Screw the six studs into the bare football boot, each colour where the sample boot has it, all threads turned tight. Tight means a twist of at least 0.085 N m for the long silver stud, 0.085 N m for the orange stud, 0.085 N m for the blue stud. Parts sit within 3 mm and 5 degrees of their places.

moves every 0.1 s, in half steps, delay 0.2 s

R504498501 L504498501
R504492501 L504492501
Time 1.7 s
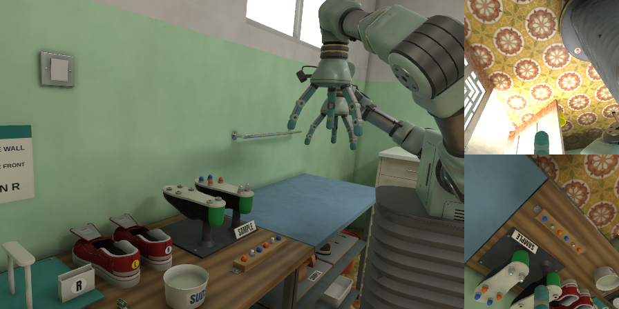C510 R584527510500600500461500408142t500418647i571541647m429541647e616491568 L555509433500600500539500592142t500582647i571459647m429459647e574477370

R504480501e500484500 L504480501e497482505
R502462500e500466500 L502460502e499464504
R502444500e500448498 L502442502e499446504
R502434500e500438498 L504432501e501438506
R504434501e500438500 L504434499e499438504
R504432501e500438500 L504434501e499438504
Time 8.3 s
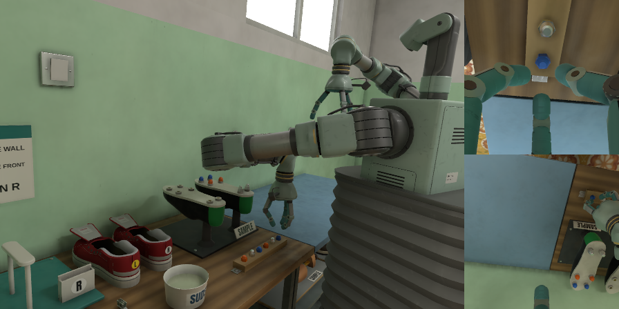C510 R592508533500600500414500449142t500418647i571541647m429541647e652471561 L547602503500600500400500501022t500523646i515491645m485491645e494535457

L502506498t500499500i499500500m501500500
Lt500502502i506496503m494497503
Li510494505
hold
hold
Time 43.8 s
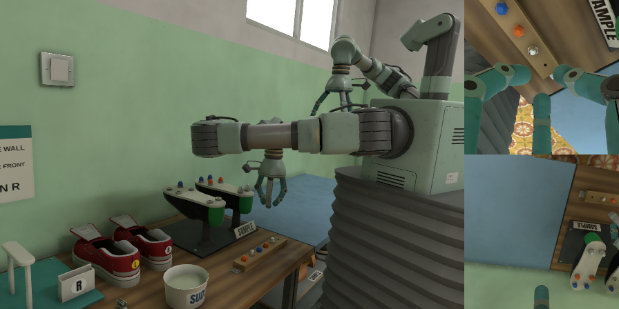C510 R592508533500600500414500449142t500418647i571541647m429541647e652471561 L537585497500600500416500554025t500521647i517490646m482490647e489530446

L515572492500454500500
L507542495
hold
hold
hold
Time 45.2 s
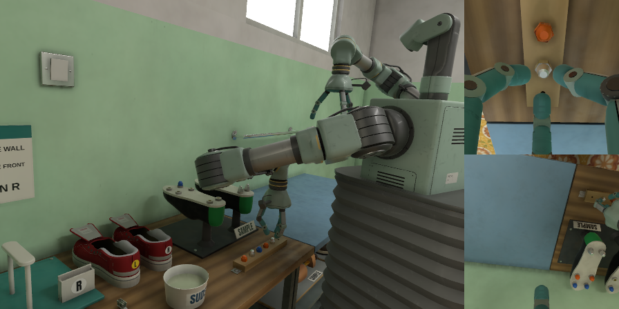C510 R592508533500600500414500449142t500418647i571541647m429541647e652471561 L541603495500600500401500513025t500521647i517490646m482490647e492542444

L502516498
L500532500
L500538500
L502534500
hold
hold
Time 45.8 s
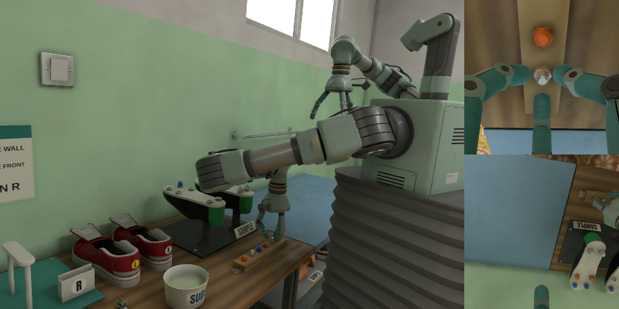C510 R592508533500600500414500449142t500418647i571541647m429541647e652471561 L540608495500600500401500513025t500521647i517490646m482490647e493545443

L502502500
hold
hold
Lt500496500i497502500m504502500
Lt500495500i496502500
Lt500495500m505502500
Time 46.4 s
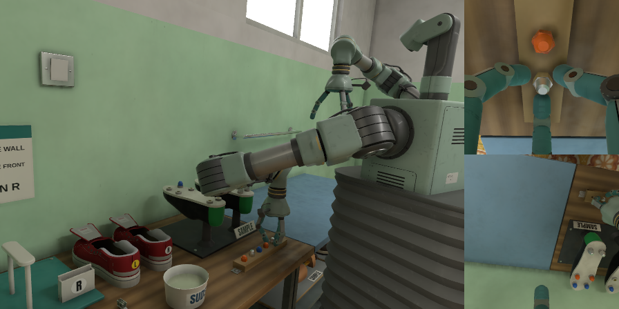C510 R592508533500600500414500449142t500418647i571541647m429541647e652471561 L541610495500600500401500513022t500519647i516491646m483491647e494546443

Lt500495500i496502500m505503500
Lt500495500i496502500m505503500
Lt500497500i496502500m505503500
Lt500498499i498501499m503502499
Lt500495497i494504496m507504496
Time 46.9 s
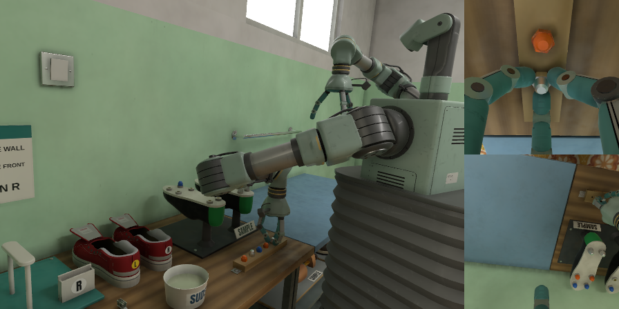C510 R592508533500600500414500449142t500418647i571541647m429541647e652471561 L541610495500600500401500513014t500514648i513492647m487493648e494546443

Lt500491495i490506494m511506493
Lt500490495i489506494m512507493
hold
Lt500492496m510507494
hold
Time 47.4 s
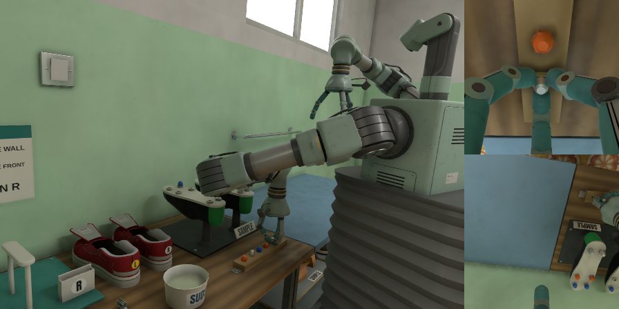C510 R592508533500600500414500449142t500418647i571541647m429541647e652471561 L540610495500600500401500513011t500514646i512493646m488493647e494546443

hold
L502496500
L502486500500498500500
L502472500500492500500
L500442500500466500500
L498412498500436500500
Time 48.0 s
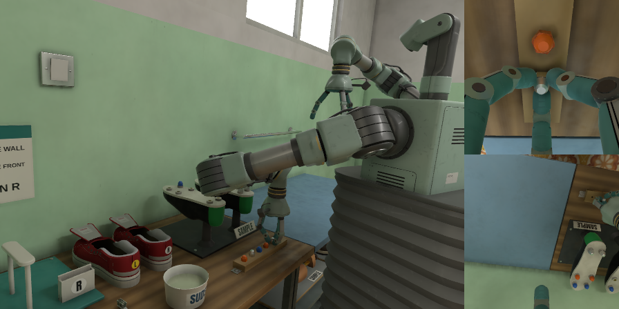C510 R592508533500600500414500449142t500418647i571541647m429541647e652471561 L541609495500600500401500512011t500514646i512493646m488493647e493545443

L492376499500414502500
L486348498500402500500
L469332499500398500500
L453332495500396500500
L418354495498396500500e473416468
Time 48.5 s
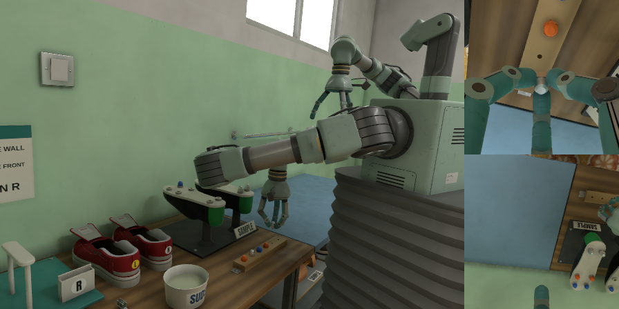C510 R592508533500600500414500449142t500418647i571541647m429541647e652471561 L539589495500600500405500467011t500514646i512493646m488493647e491537444

L386386494498396500500e472424440
L355426492500396500500
L339460491500396500500
L343482490500396500500
L359494492500396500500
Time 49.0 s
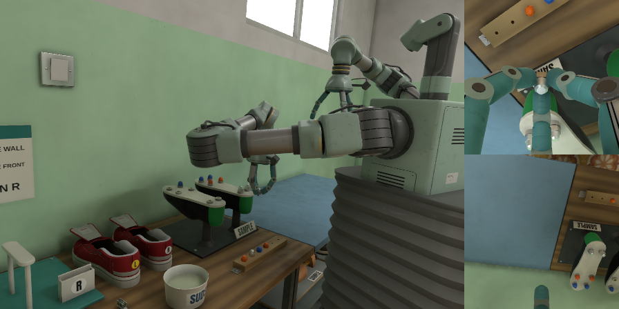C510 R592508533500600500414500449142t500418647i571541647m429541647e652471561 L519566495500600500449500414011t500514646i512493646m488493647e486524433

L392498495500396502500
L422498496500402502500
L457498497500428502500
hold
hold
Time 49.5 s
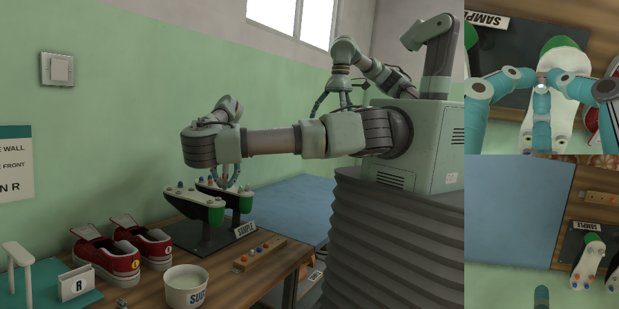C510 R592508533500600500414500449142t500418647i571541647m429541647e652471561 L495565494501600500520500402011t500514646i512493646m488493647e486524426

L500496498
L502496500
hold
hold
hold
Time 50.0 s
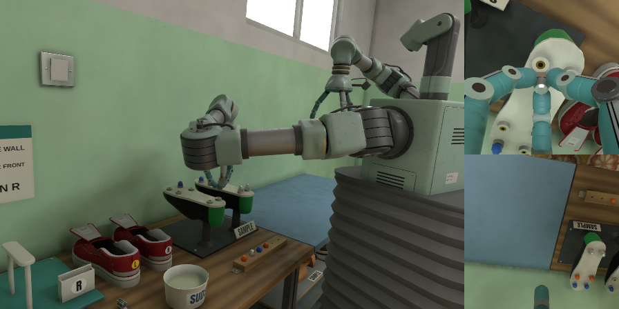C510 R592508533500600500414500449142t500418647i571541647m429541647e652471561 L493565494500600500527500404011t500514646i512493646m488493647e486525426

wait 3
L504512501500496500500
L504526501500490500500
L504534501500486500500
L502530500500486500500i490507494m511506494
L502522500
L502516500
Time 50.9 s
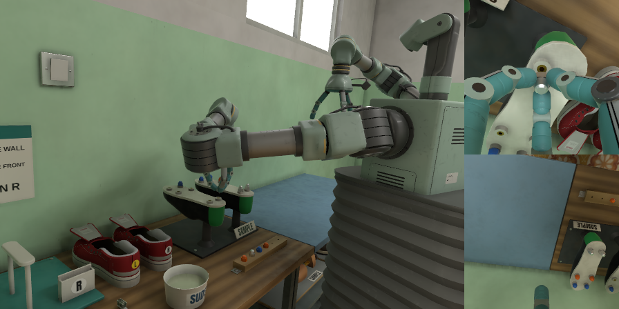C510 R592508533500600500414500449142t500418647i571541647m429541647e652471561 L494569494501600500531500405011t500514646i512493646m488493647e486528426

L504510499500504502500
L502504500500516502500
L504500499500556502500i491505495
L504500499500598500500
L504500499500630500500
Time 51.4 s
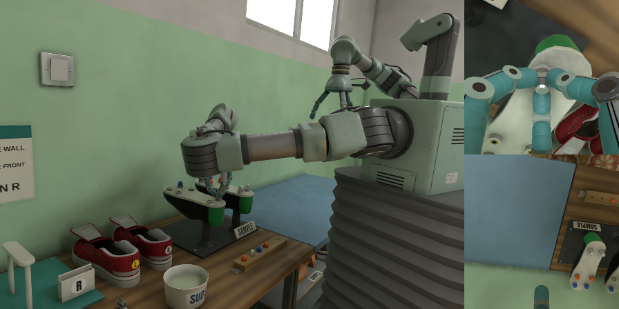C510 R592508533500600500414500449142t500418647i571541647m429541647e652471561 L493572494500600501530500405011t500514646i512494646m488493647e486528425

L504500501500646500500
L504500501500652500500
L506500501500654500500
L506500499500654500500
L506500499500654500500i492504496
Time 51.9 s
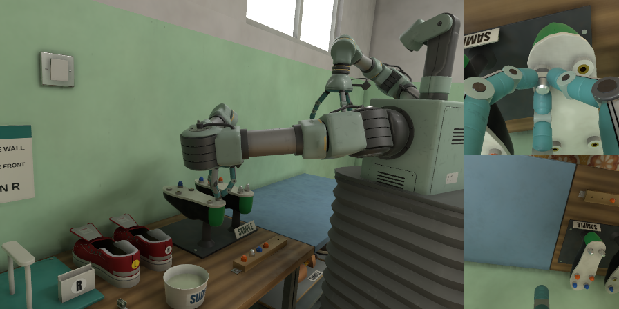C510 R592508532500600500414500449142t500418647i571541647m429541647e652471561 L494572494500600500438500421011t500515647i511494645m488494647e486523424

L506500499500656500500
L506500499500656500500
L506500499500656500500
L506500499500654500500
L506498499500656500500
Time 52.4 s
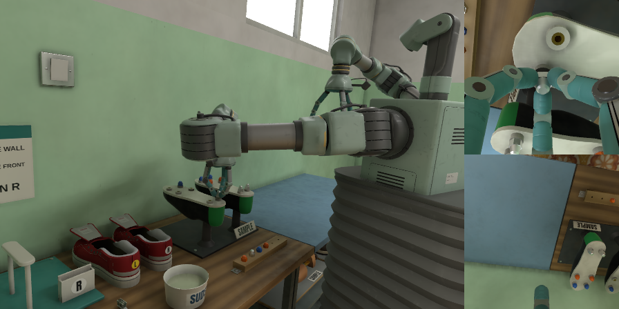C510 R592508533500600500414500449142t500418647i571541647m429541647e652471561 L494572494500600500401500513011t500515647i512495645m488494646e485518424

L506500499500656500500
L506500497500656500500
L506500497500656500500
L506498497500654500500
L506500497500654500500
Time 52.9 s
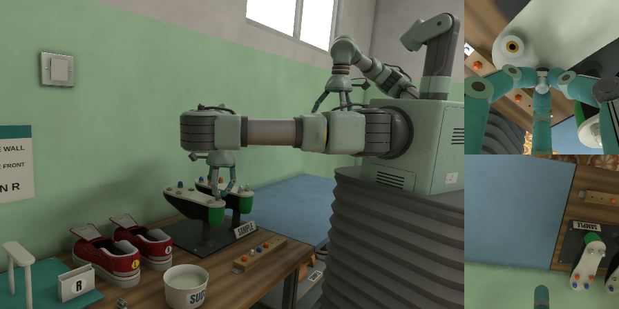C510 R592508533500600500414500449142t500418647i571541647m429541647e653471561 L494572494500600500451500587011t500515646i513494646m489494646e485514424

L506500497500654498500
L506500497500656498500t500490496m509507495
L506500497500656500500
L506498497500656500500
L504500497500656500500
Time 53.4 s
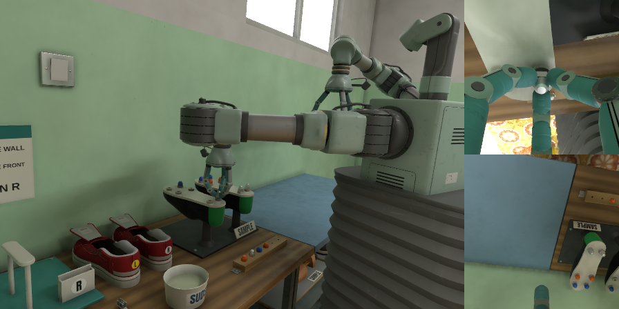C510 R592508533500600500414500449142t500418647i571541647m429541647e653471561 L493572494500600500550500587011t500514646i513494646m489493646e485511423

L504500497498656500500
L504500499498654500500t500492496i490505496m510508494
L504500499500654500500
L504500499500654500500
L504500499500648500500
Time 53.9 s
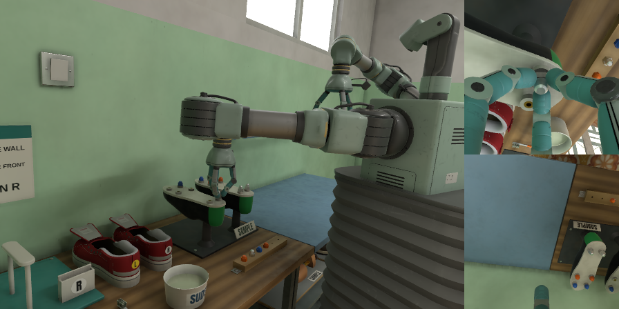C510 R592508533500600500414500449142t500418647i571541647m429541647e652471561 L493572494499600500600501492011t500513646i512493646m488493647e485507424

L504500499498610500500i492506496m512507493
L504500499498566500500
hold
hold
hold
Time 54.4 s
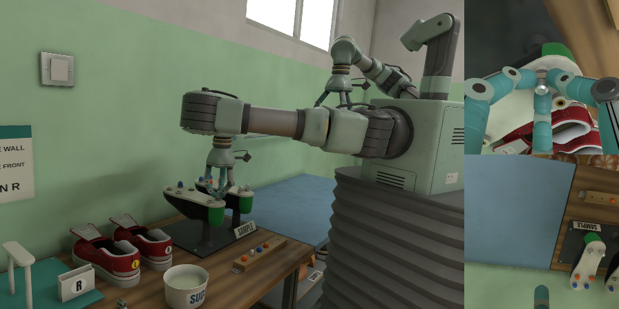C510 R592508533500600500414500449142t500418647i571541647m429541647e652471561 L494572494500600500573500431011t500513646i511493646m487494647e485505424

hold
L502496500500500500500
Li493506496m513506493
hold
hold
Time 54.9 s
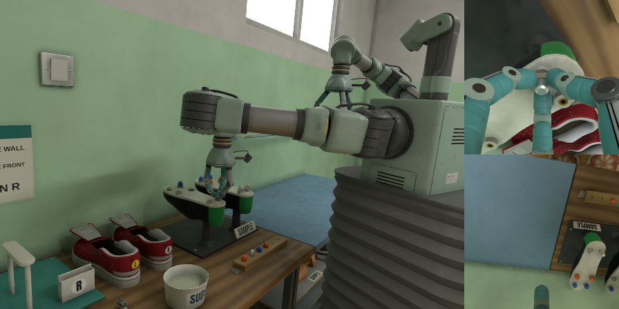C510 R592508533500600500414500449142t500418647i571541647m429541647e652471561 L493572494500600500571500429011t500513646i511493646m487494647e485505424

L504498499500490500500t500493496i494505496m511505494
L504500499500476500500t500497499i497502499m505502498
L504500499500438500500t500501500i500499500m499500500
L504500499500400500500t500502500i502499500m498499500
L504500497500368500500t500503500i503498500m497499500
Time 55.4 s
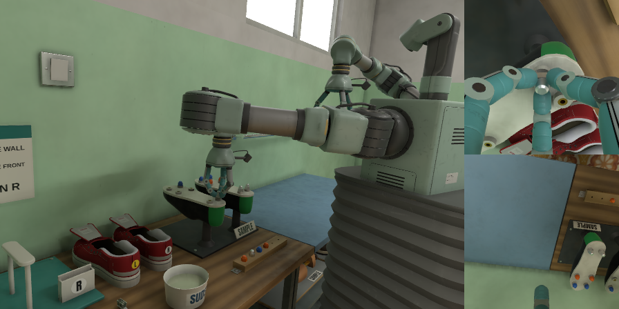C510 R592508533500600500414500449142t500418647i571541647m429541647e652471561 L493572494500600500575500434012t500514647i512493646m487493647e485506424

L504498497500354500500t500504500i503498500m497499500
L504498497500348500500t500505500i504497500m496498499
L502496498500346500500i504497500
L502496498500344500500t500502500i502499501m499499500
L502496500500344500500
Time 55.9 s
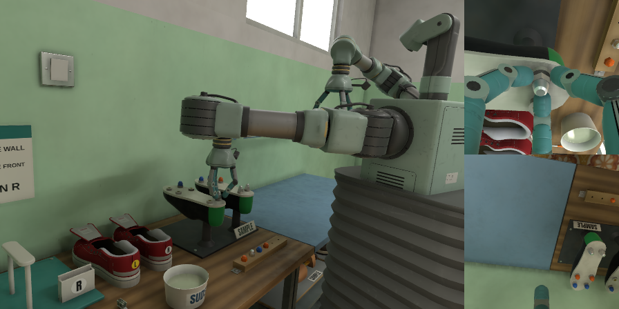C510 R592508533500600500414500449142t500418647i571541647m429541647e652471561 L494572494500600500599500515023t500520647i516491646m483491647e485509424

L504498499500344500500
L504498499500344500500
L504498499498344500500
L504496499498344500500
L504496499500344502500
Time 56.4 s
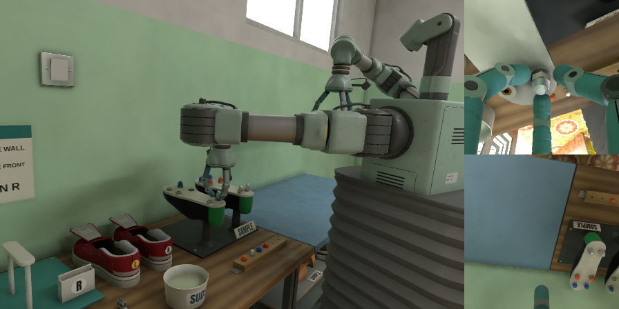C510 R592508533500600500414500449142t500418647i571541647m429541647e652471561 L494573494500600500537500593025t500521647i518490647m482490647e485513423

L504496499500346502500
L504498499500346502500
L502496500500344500500
L502498500500344500500
L502498500500344500500
